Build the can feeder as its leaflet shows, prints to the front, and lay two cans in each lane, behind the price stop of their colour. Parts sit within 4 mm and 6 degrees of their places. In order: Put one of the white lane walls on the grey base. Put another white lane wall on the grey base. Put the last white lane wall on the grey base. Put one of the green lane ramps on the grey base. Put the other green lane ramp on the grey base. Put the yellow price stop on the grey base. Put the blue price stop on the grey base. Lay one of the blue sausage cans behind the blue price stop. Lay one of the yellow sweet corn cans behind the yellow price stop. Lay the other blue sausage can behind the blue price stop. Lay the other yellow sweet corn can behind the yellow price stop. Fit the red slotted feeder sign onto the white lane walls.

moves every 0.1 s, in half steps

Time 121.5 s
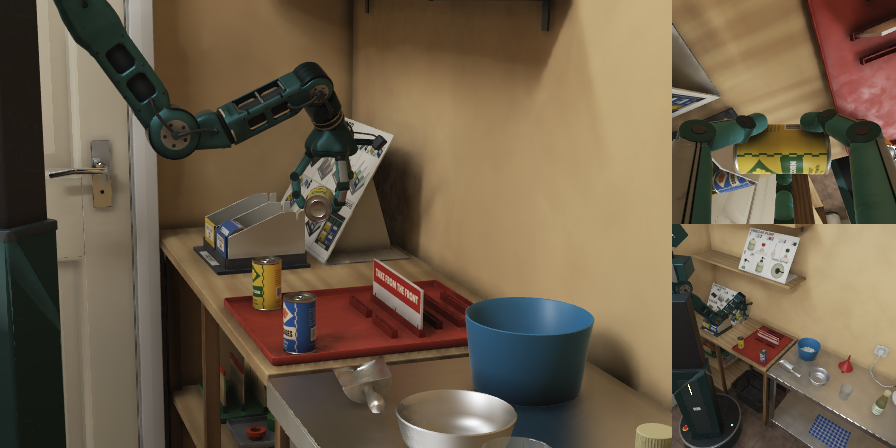C512 R497603777497600503444500417054t500472650i524514651m457525652e428564746

R489468619501478498500i482492492m525487494
R481468617500478500500i482493492m525487494
R471472616500478500500i482493492m525487494
R461476616500478500500i482493492m525487494
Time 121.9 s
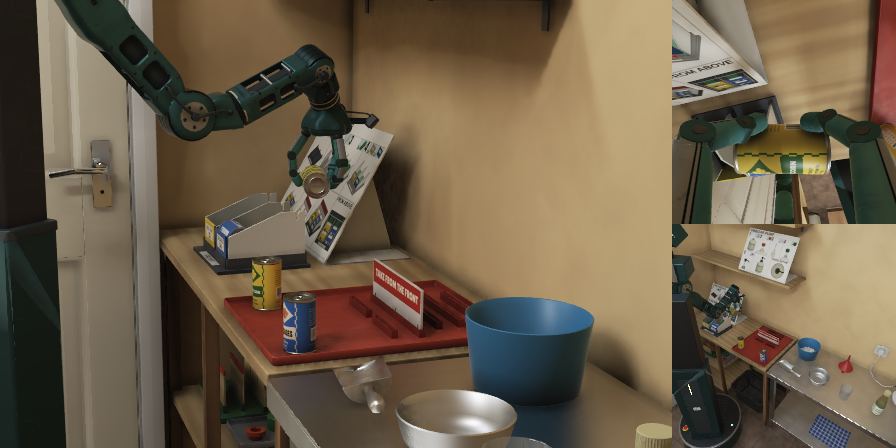C512 R493596805497600502460500408054t500472650i524514651m457525652e432558759

R448486610498478501500i482493492m525487494
R439496605498480501500i482493492m525487494
R431508601498482499500i482493493m525487494
R431516597500484500500i482493493m525487494
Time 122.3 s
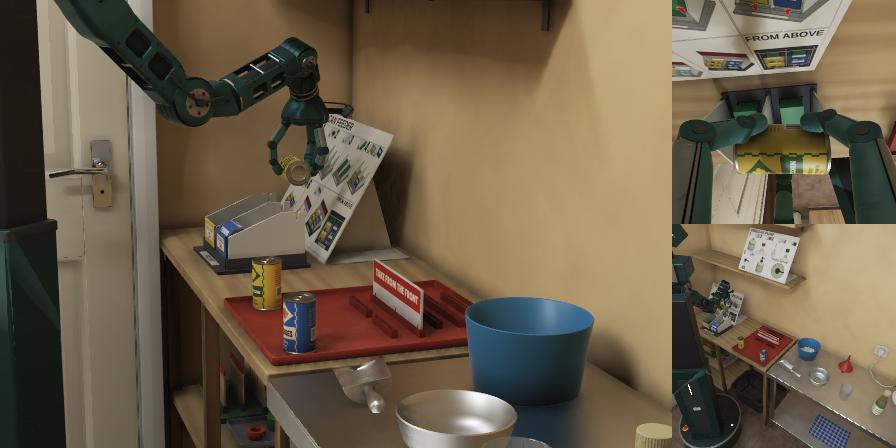C512 R481595829497600499474498403054t500472650i524514651m457525652e429553771

R435526581502488501500i482494492m525487494
R448532564502490501500i482494492m525487494
R464534540i482494492m525487494
R479530521502498499500i482494493m525487494
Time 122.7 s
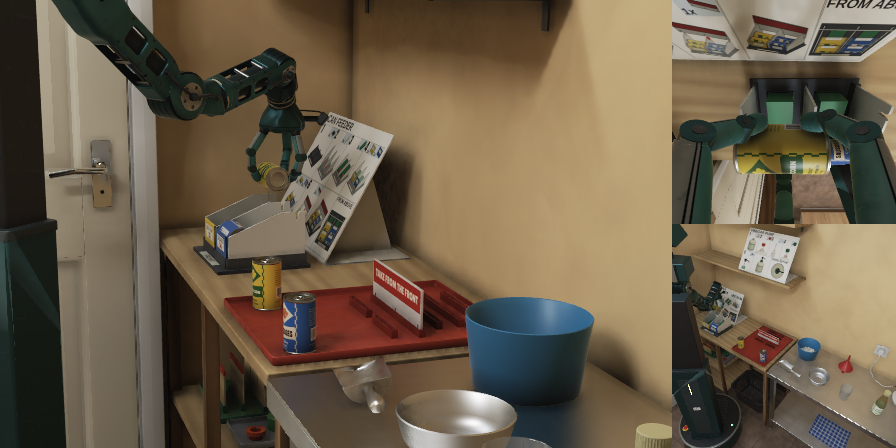C512 R470602843496600498482498402054t500472650i524514651m457525652e425552778

R492518506i482494493m525487494
R498504499i482494493m525487494
Ri482494492m525487494
Ri481494492m525487494
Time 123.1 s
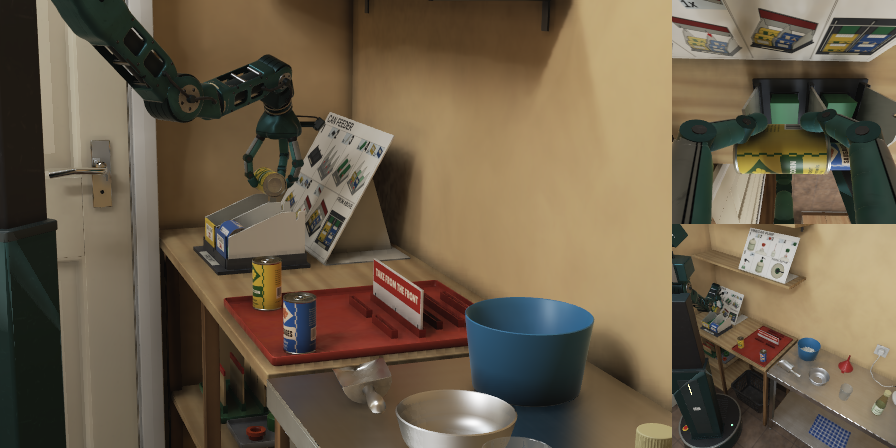C512 R468604844497600499482499402054t500472650i524514651m457525652e423553778

R502502501i481495492m525488494
R504518499501498502500i481495492m525488494
R506536500i481495492m525488494
R504548499502498501500i481495492m525488494
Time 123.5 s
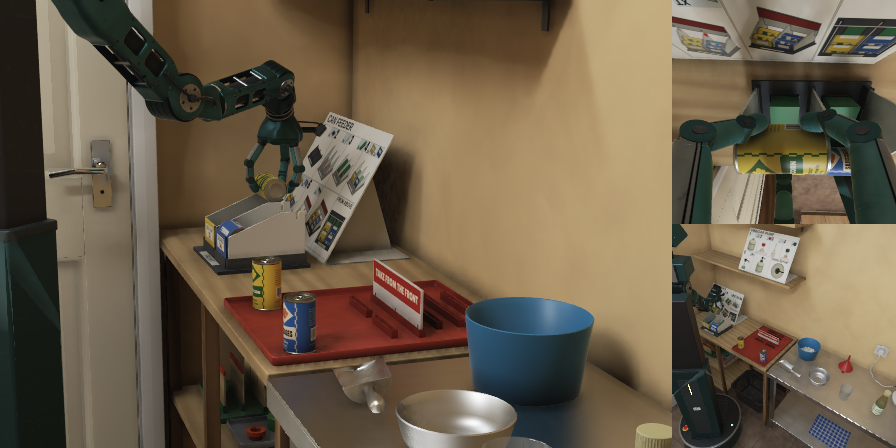C512 R469608844496600500483499402054t500472650i524514651m457525652e424552778

R502552501i481495492m525488494
R499548498i481495493m525488494
R498536499i481495493m525488494
R498520499i481495492m525488494
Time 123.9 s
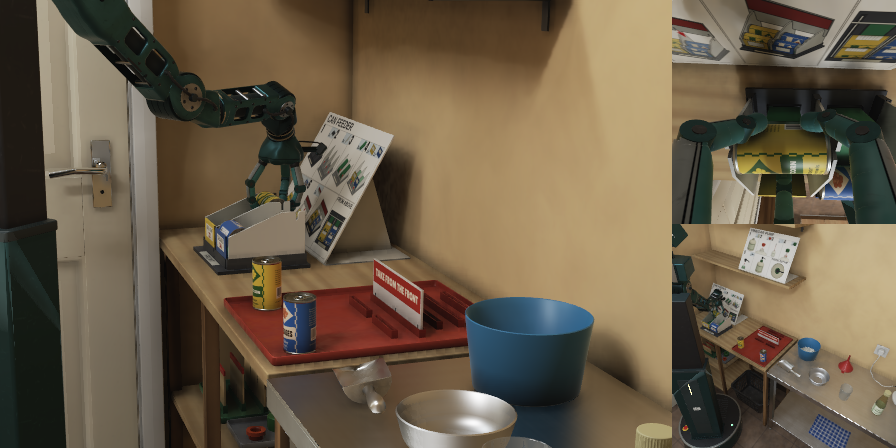C512 R469618844496600500483500401054t500472650i524514651m457525652e424552778

Ri481496492m525488494
Ri481496492m525488494
Ri481496493m525488494
Ri481496493m525488494
Ri481496493m525488494
R500502500i481496493m525488494
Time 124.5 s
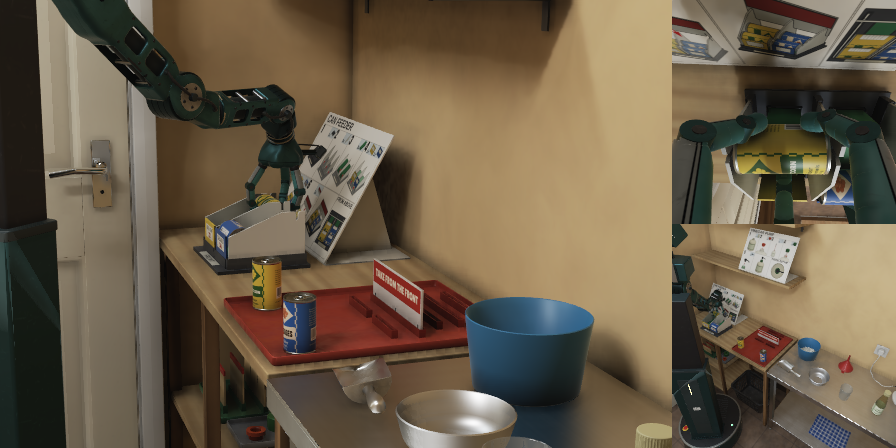C512 R469619844496600501483500401054t500472650i524514651m457525652e424552778

R501508498500502500500i481496493m525488494
R501510498t500502499i490498497m513494498
R501508498t500501500i499500500m500500501
Rt500499500i501500500m499500500
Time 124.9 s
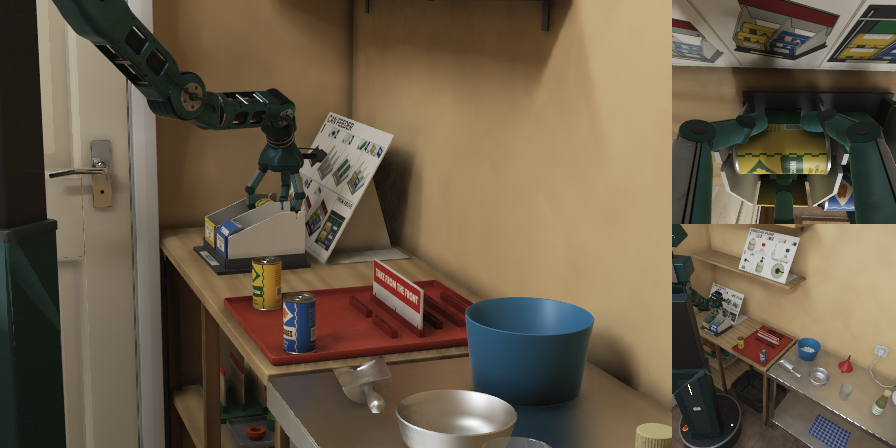C512 R470621844496600501482500402056t500472650i525514651m455526653e425552778

Rt500498500i501501500m499500500
Rt500497500i502501499m500500499
Rt500497500i502501500m499501500
Rt500487502i513508501m494504500
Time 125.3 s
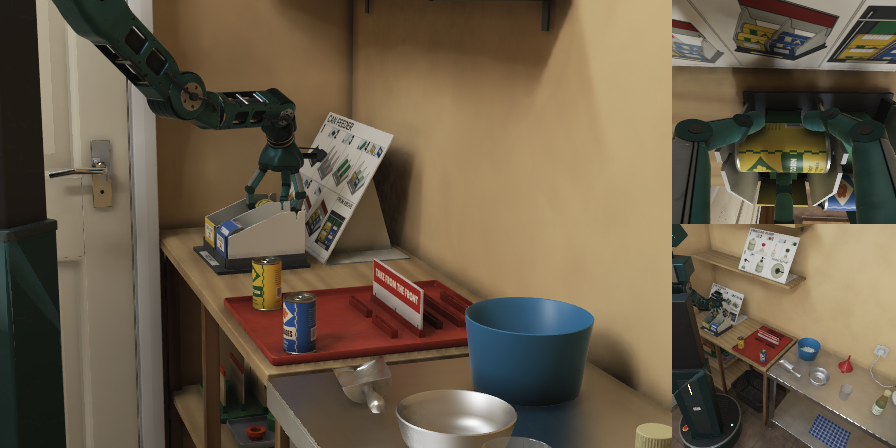C512 R470621844496600501482500402062t500468650i527516651m453527653e425552778

Rt500480502i519511501m489506500
Rt500478502i520512501m487508500
hold
Rt500493500
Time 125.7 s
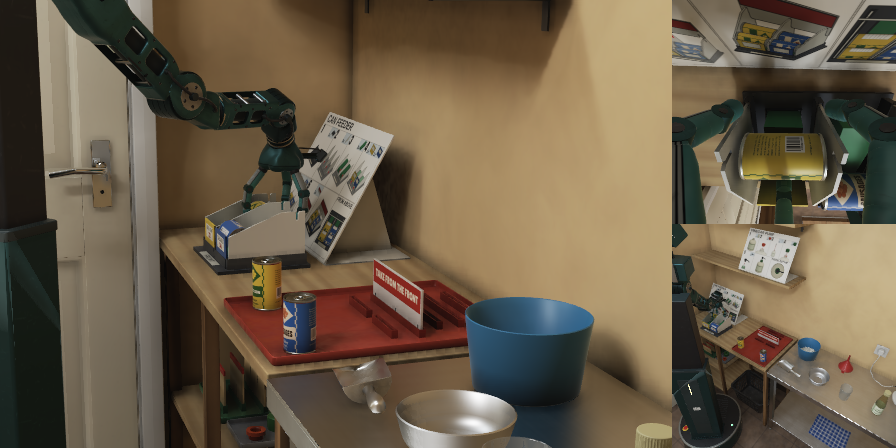C512 R469621844496600501482500402102t500446653i547527653m440535653e425552778

Rt500497500m499500500
hold
hold
hold
R500496500
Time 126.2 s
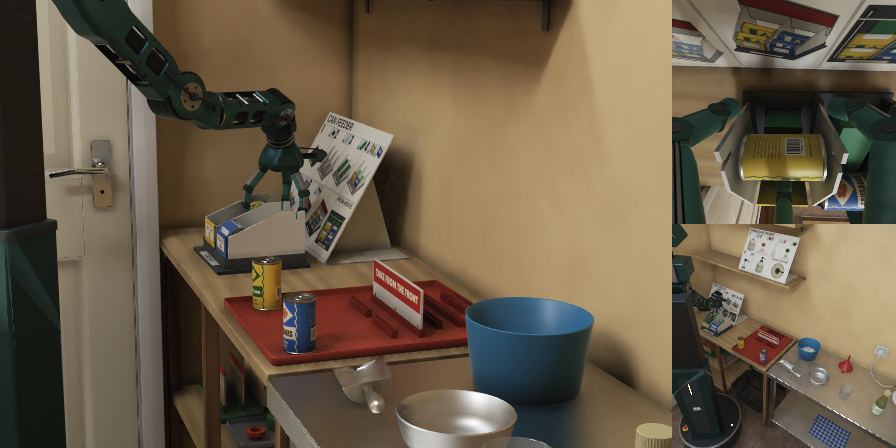C512 R469621844496600501482500402106t500443653i549528653m439535653e425552778

R500476500
R500452500
R500434500
R501426496t500501500i498499500m501499500
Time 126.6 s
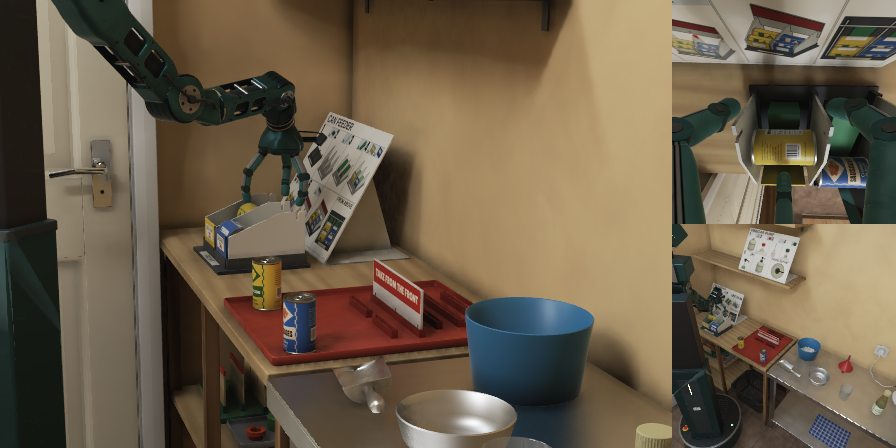C512 R469612844496600501482500402106t500443653i549528653m439535653e424553777

R508430479499500504500t500506500i496498500m506496500
R517440455498500508500t500509500m509495500
R529462421497500510500i496498500m509495500
R537484394499498510500i496498500m510494500
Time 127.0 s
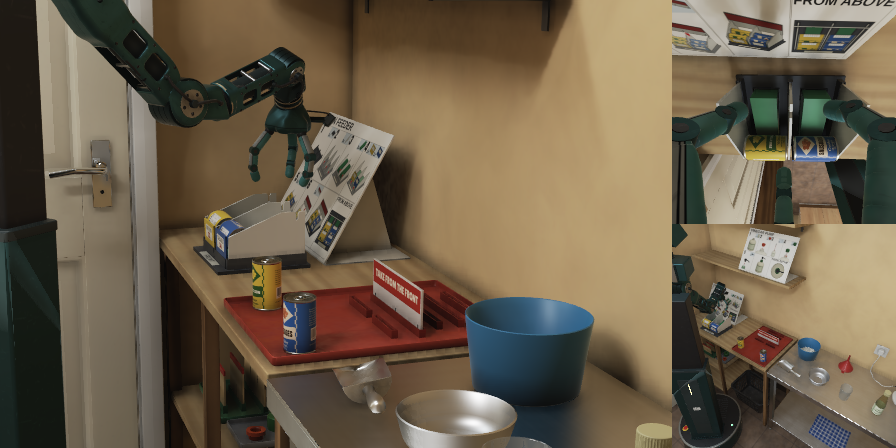C512 R473600834493600500482499402092t500451653i545526653m447531653e426554773

R537500379499498510500t500502500i496498500m510494500
R533504376497500510500t500499500i499500500m505497500
R531506376498500508500t500510498i488493498m509495499
R529506377498500508500t500501500i498499500m502499500
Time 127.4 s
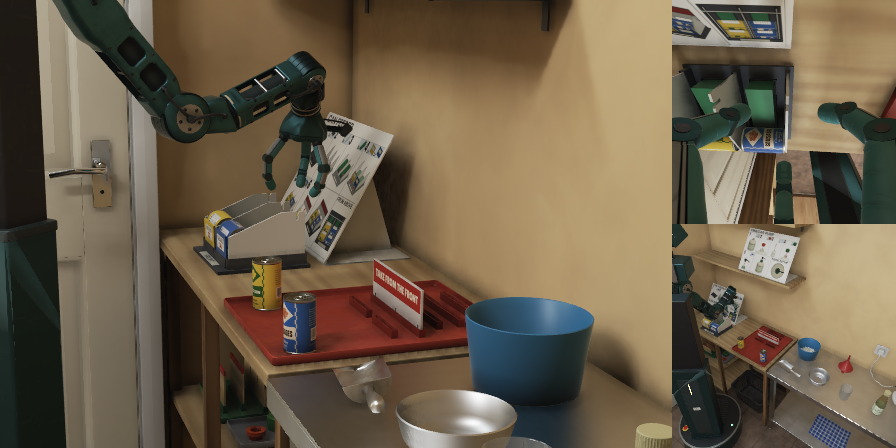C512 R480600805486599500483498401073t500457652i538522652m458524652e429559759

R527510379498500508500t500503500i495497500m505497500
R527510379498502506500t500495501i504502501m501500500
R523514376499502504500t500497500
R519514374
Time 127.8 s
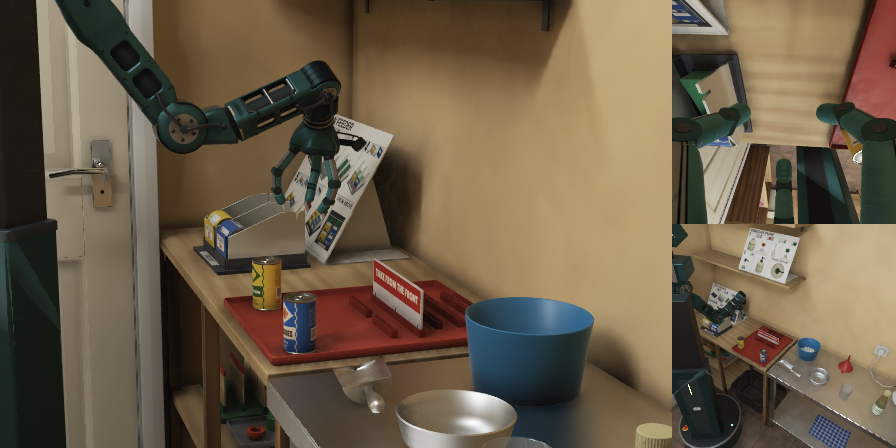C512 R485602782483599500482497402076t500454653i539523653m460523652e430562746

R515514375499502502500
R514512377498504501500
R513510377498504499500m499500500
R511510376
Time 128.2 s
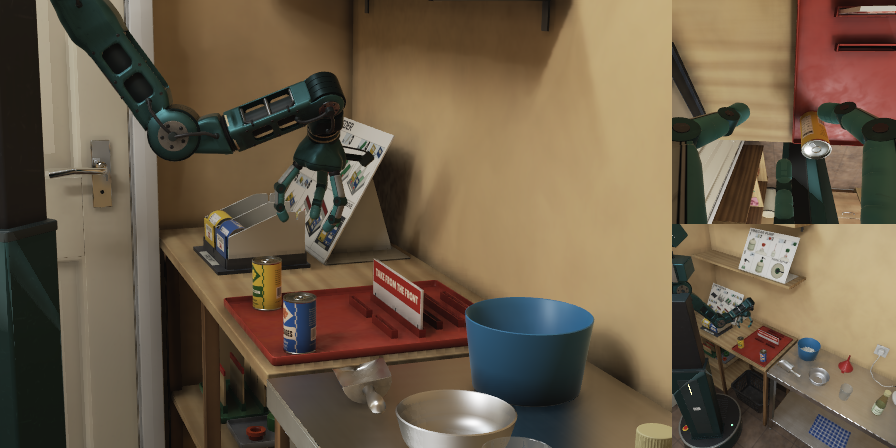C512 R488605751483598501480497402077t500453652i540523653m459523652e430564735

R509510376499504498500
R507508373499506496500
R505506374500506494500
R503504374500504494500
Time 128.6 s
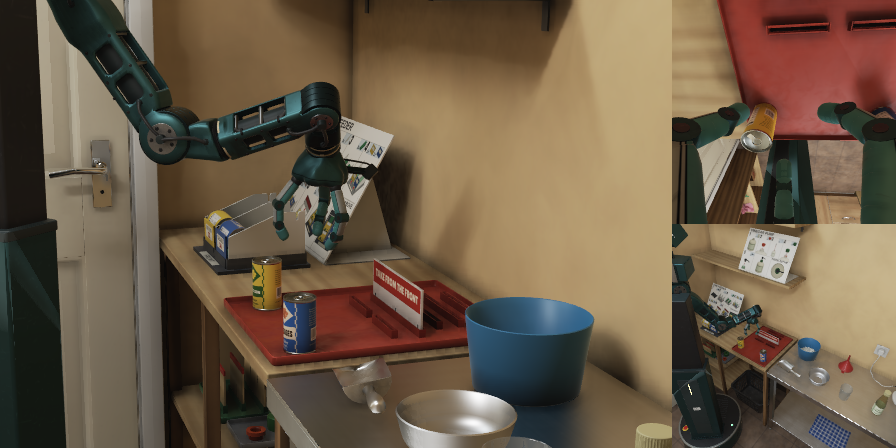C512 R489607728486599502476498403078t500453652i540523653m459524652e430563723

R500506375498506493500
R499506375498506491500
R496508376497506489500
R495508378497506489500
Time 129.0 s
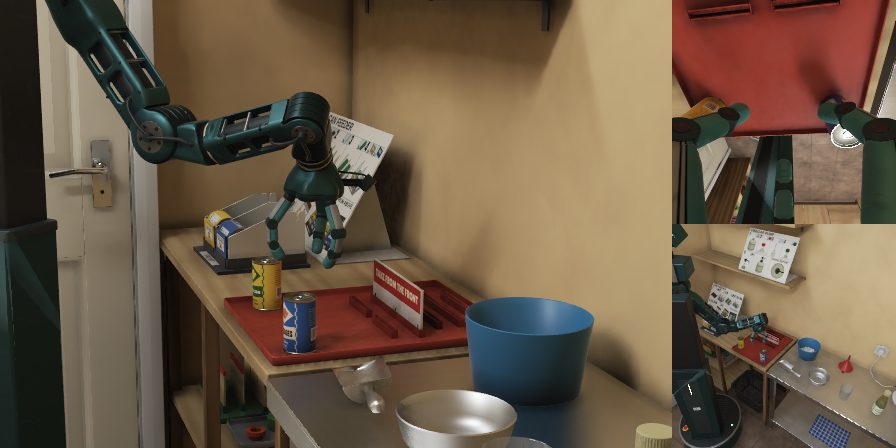C512 R489608701492600502472500404078t500453652i540523653m459524652e429561711

R494514392497506489500
R494522413497506489500
R495530445498504493500
R495530474497504497500
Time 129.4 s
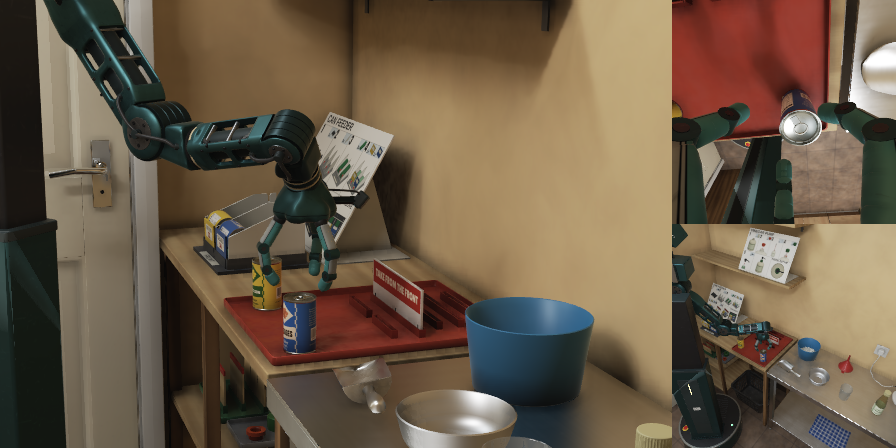C512 R487614681499600501468501405078t500453652i540523653m459524652e428558702

R498518491
hold
hold
R499500502
hold
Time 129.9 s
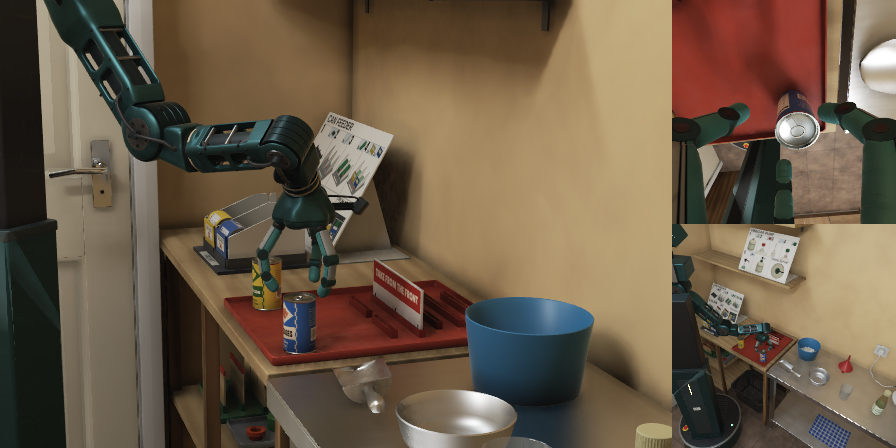C512 R487615681500600500467500405078t500453652i540523653m459524652e427559702

hold
R500516500
R500530500
R500534500501500498500
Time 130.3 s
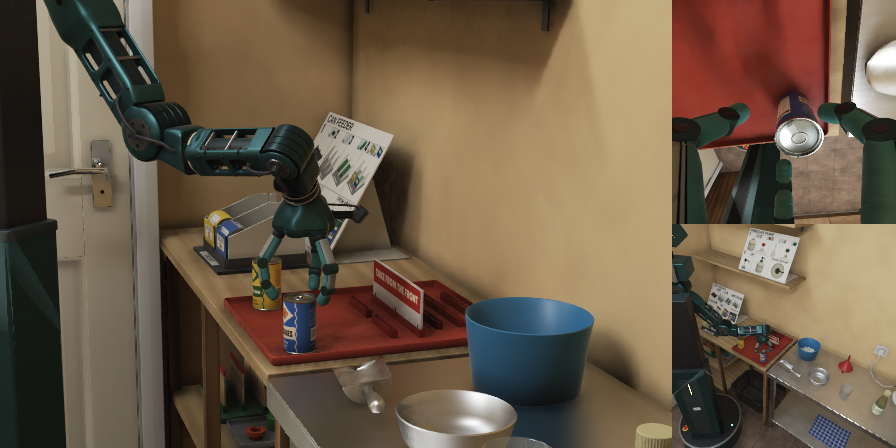C512 R487619681500600500467500405078t500453652i540523653m459524652e428559702

R500528500
R500516500
hold
hold
R499500502t500503500i497499500m502499500
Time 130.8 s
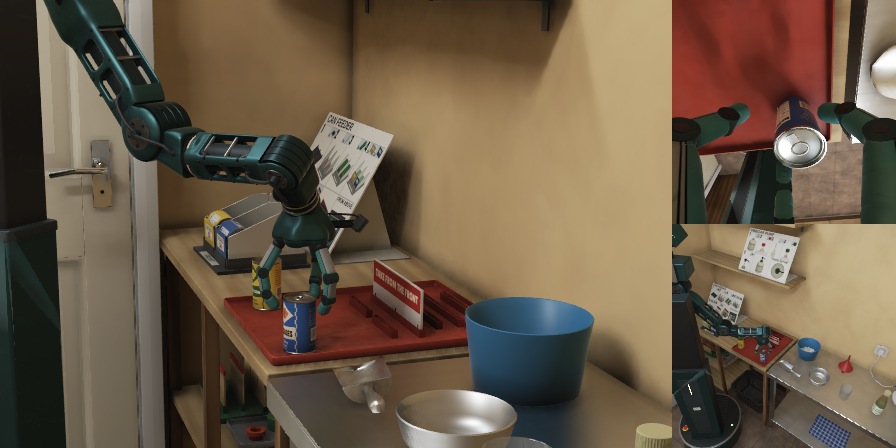C512 R487622681501600500467500405078t500453652i540523653m459524652e428558702

Rt500508500i493496500m507496500
Rt500512500i490494500m510494500
Rt500509499i489493498m511493498
Rt500501500i499499500m501499500
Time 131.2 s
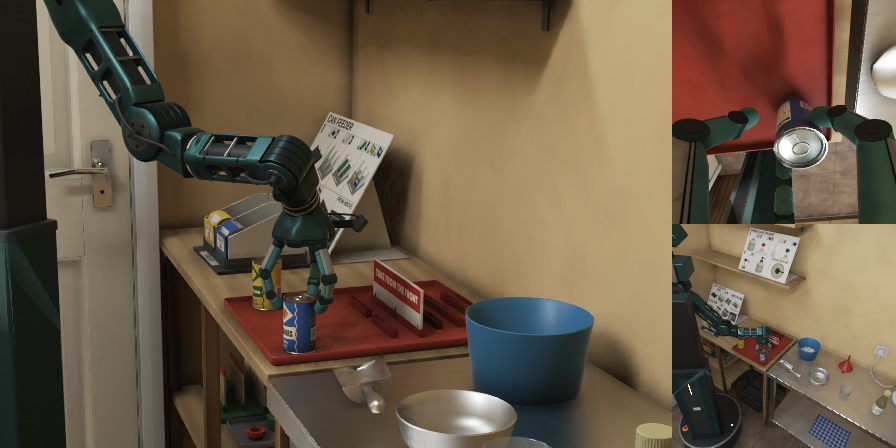C512 R487622681501600500467500405059t500464652i533519653m467519652e427559702

Rt500502500i496498499m503498499
Rt500514496i480489493m519489494
Rt500526490i466481483m533481484
Rt500526488i463478479m537479480
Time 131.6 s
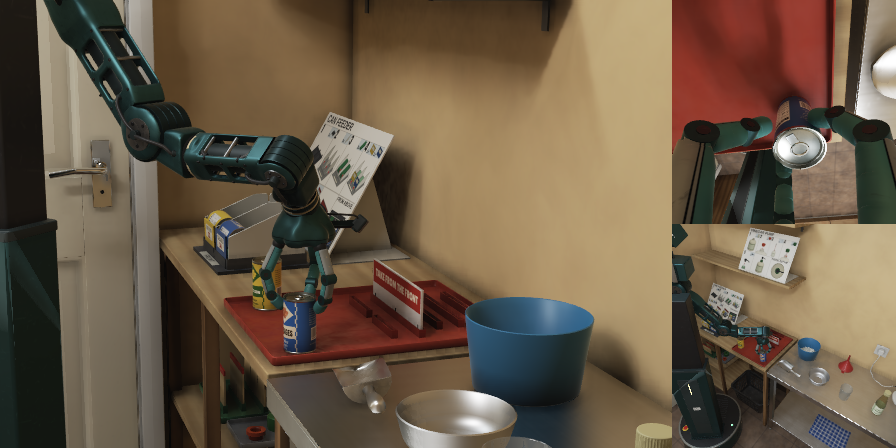C512 R487622681500600500467500405047t500478648i531518652m468518652e427559702

Rt500487505i499499501m502499501
R501498502t500477509
R507496521t500478508
R512496539t500494501i497498499m504498499
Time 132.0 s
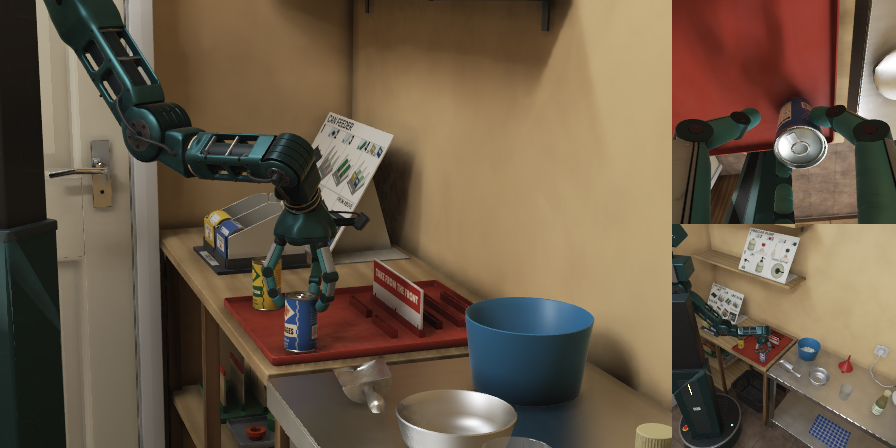C512 R488622683501600500467500405059t500463653i533519653m467519653e427559703

R518500555i496498499m505497499
R520508560t500502499i495497499
R518518559t500501500i495497499m505497499
R518528555502500501500i494497499m506497499
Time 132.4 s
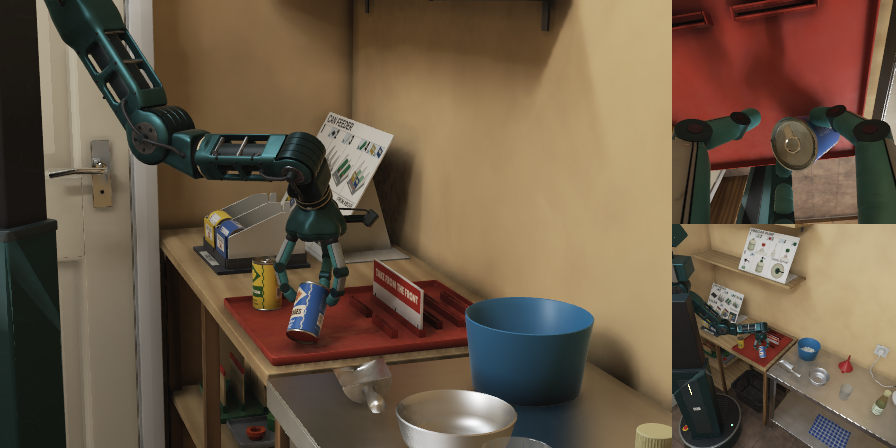C512 R492623694500600500467500405058t500464652i533519653m467519653e428561709

R515538548i494496498m506496499
R513542541i493496498
R510540530m507496498
R507534521t500497500i496498498m505497498
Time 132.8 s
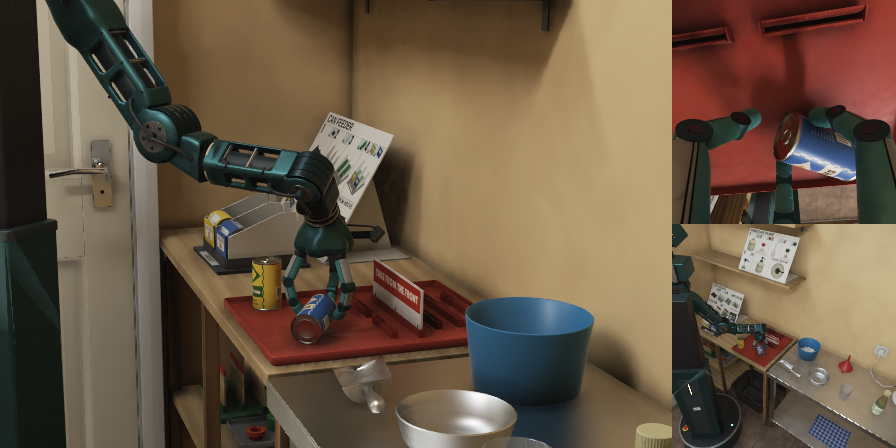C512 R495633704500600500468500405057t500465653i533519653m467519653e430561712

R504518509t500491500i501501498m499500498
Rt500491500i503502499m496502499
R499500502i504502499m496503499
Rt500497500i504502500m496503500
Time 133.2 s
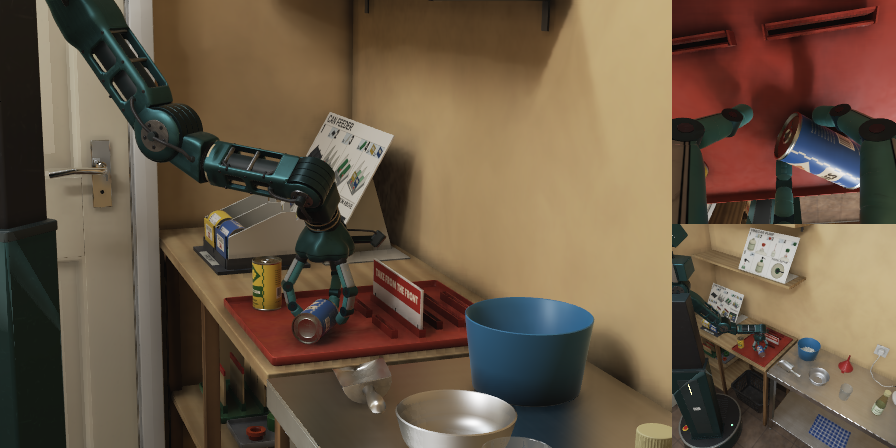C512 R495634705500600500467501405069t500456653i536521652m464521652e431561713

Ri504502501
R501500498t500498500i503502501m497502501
R499500489500510500500t500493500i507504501m493504501
R499500481500522500500m493504500
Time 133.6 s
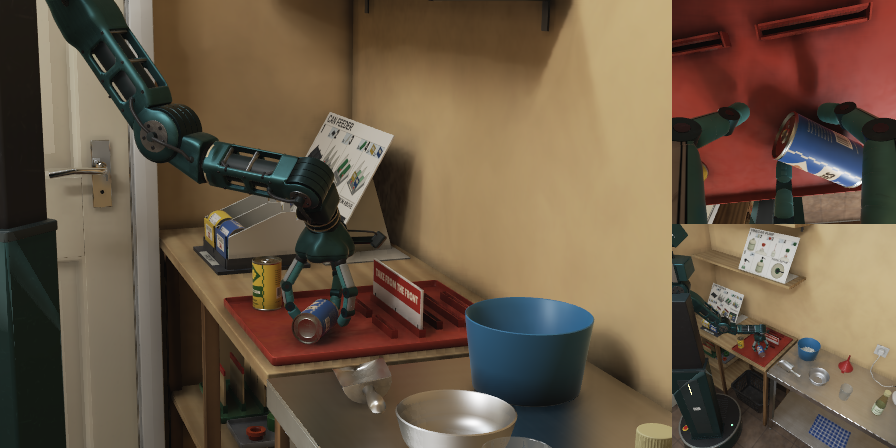C512 R495634703500600501463501407081t500451653i542524653m458524653e430561713

R498500477500528500500i505503500
R499498475500530500500
R499498475500530500500
R498500477500530500500
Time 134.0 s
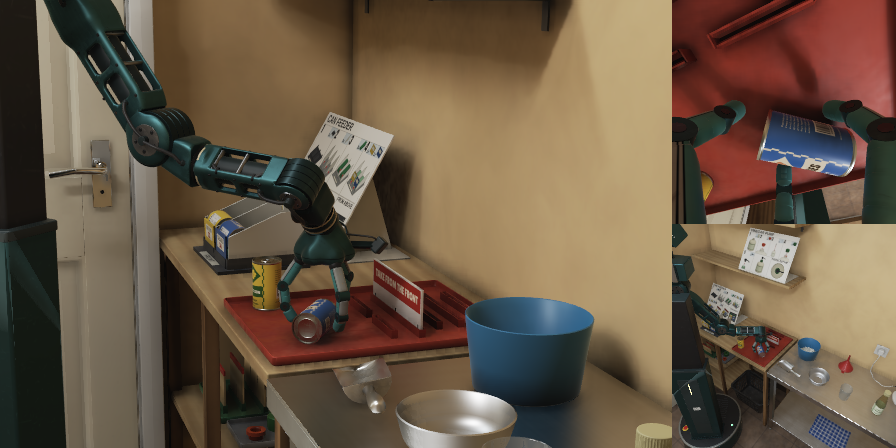C512 R495634698500600501443501418088t500448653i545526653m455526652e427562712

R500502477500532500500
R500502477498530499500
R500500477498526499500
R499498483500522500500
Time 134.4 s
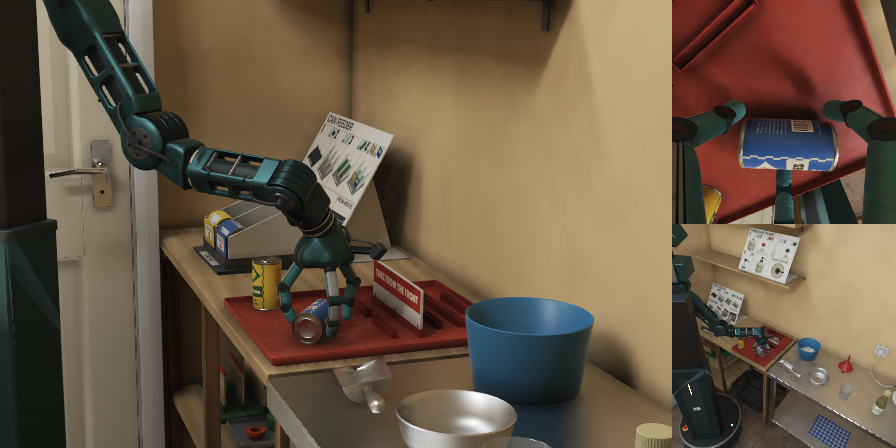C512 R495634694500600500429500430088t500448653i545526653m455526652e425564711

R498500491500512500500
hold
R500500500
R500500500500500500500
Rt500503500i498499500m502499500
Rt500505500i496498500m504497500
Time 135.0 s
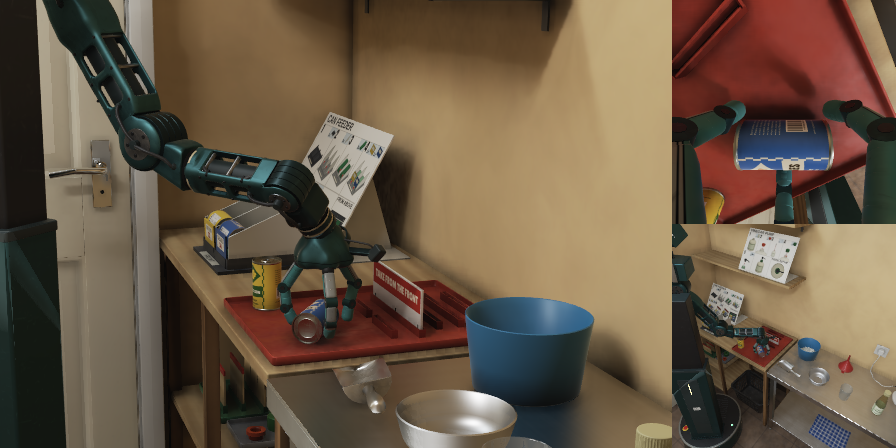C512 R495634692500600501425500434088t500448653i545526653m455526652e424564711

Rt500505500
Rt500505500i496498500m504497500
Rt500505500i496497500m504498500
Rt500505500i496497500m504498500
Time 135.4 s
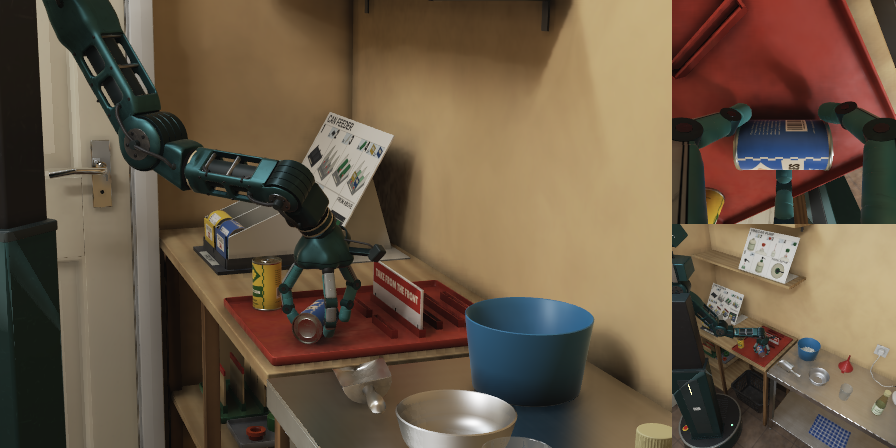C512 R495634692500600501425500434075t500455653i540523653m460523652e424564711

Rt500505500i496497500m500500501
Rt500502500i495497500m499500500
Rt500499500i495497500
Rt500499500i495497500
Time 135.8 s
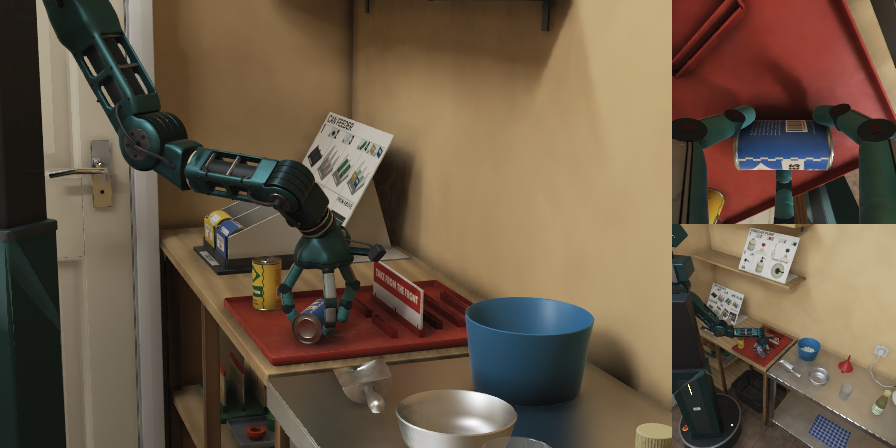C512 R495634692500600500425500434070t500458653i535520653m459524653e424564711

Ri495497500
Ri495497500
Ri495497500
Rt500503499i496497498m504498499
Rt500510498i488493496m512493498
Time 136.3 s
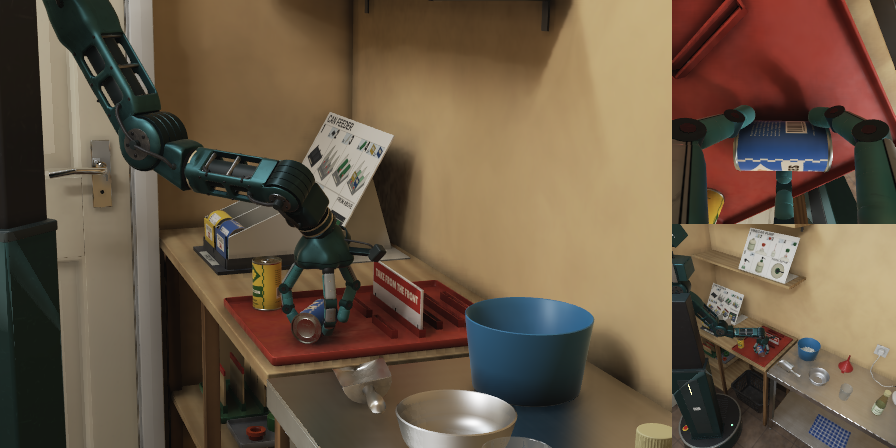C512 R495634692500600500425500434067t500459652i531518653m459524652e424564711

Rt500516496i481489492m520488495
R500496500t500516495i479488491m523487494
R500476500t500512496i482489492
R499454502i483490493
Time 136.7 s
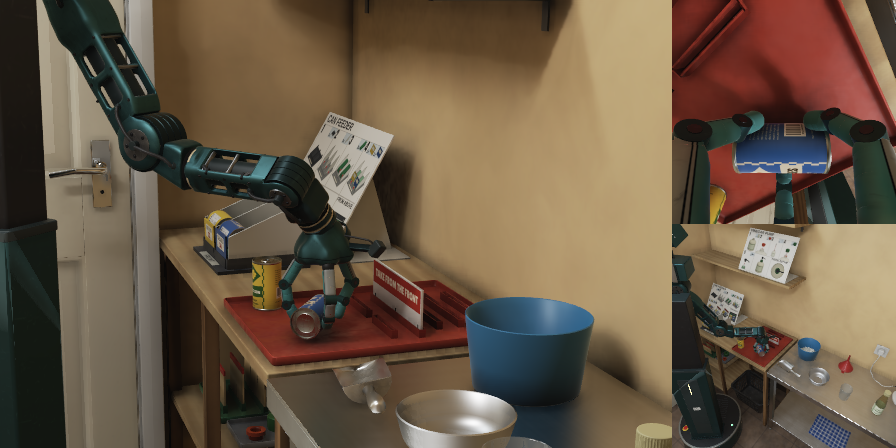C512 R495631692500600501425501434057t500469650i527516651m458524652e424564711

R502434509500498500500t500507498
R502422523501494502500
R499430560501488504500
R498446595501482504500
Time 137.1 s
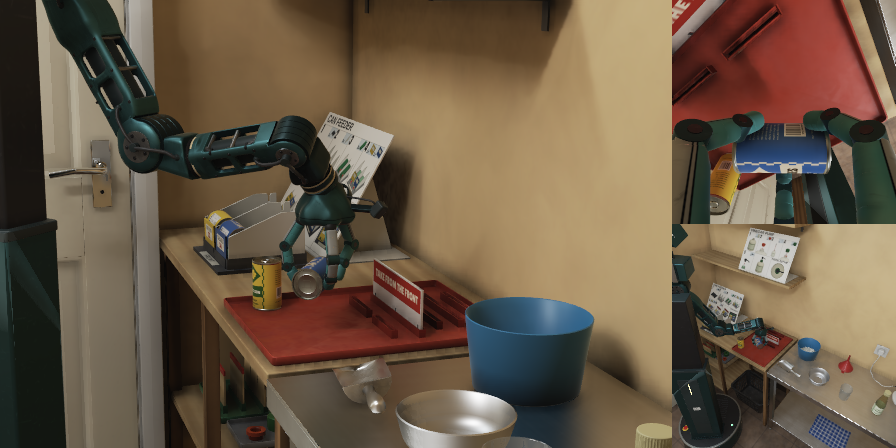C512 R495617701499600501429500429057t500469650i527515651m458524652e423565714

R494460617500478506500
R492466623500478506500
R490470622501478504500i484491494
R488470621501478504500
